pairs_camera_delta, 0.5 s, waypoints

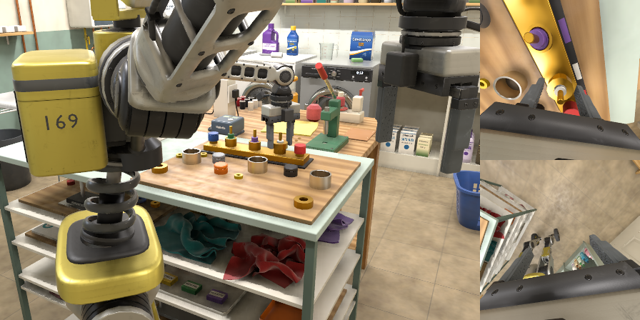R 214 -17 537, 0 94 34, 33 32 -89, 110. L 123 -53 1352, 0 94 34, 87 -17 47, 59. Base. Camera 482, 0 -94 -34

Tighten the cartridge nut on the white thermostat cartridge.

L: position x=+0 y=+0 z=+0 rotation rx=+0.0 ry=-0.1 rz=+0.0 grip=-51 | base forward=+0 left=+0 turn_left=+0.0
